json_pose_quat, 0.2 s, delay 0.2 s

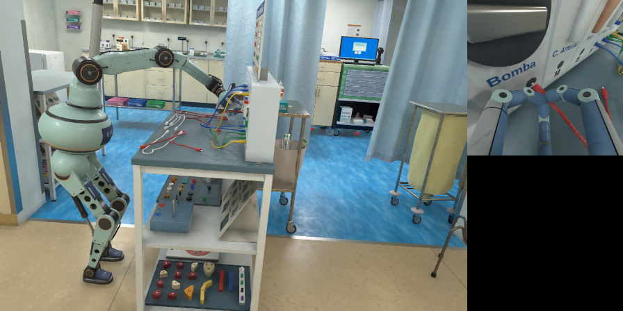R 703 192 932, 59 -67 -45, -81 -51 -31, 2, tips 0 -7 129, 9 3 133, -9 3 133. Base. Camera 658 -1708 1336, 2 94 -33, 100 0 7
{"arm": {"position": [0.703, 0.192, 0.932], "rotation": [0.128, 0.702, -0.481, 0.509], "gripper": 0.002, "thumb": [0.000, -0.007, 0.129], "index": [0.009, 0.003, 0.133], "middle": [-0.009, 0.003, 0.133]}, "base": [0.000, 0.000, 0.000]}

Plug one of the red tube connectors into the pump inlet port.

{"arm": {"position": [0.711, 0.191, 0.930], "rotation": [0.127, 0.702, -0.480, 0.510], "gripper": 0.000, "thumb": [0.000, -0.002, 0.127], "index": [-0.004, -0.003, 0.123], "middle": [0.005, -0.003, 0.123]}}
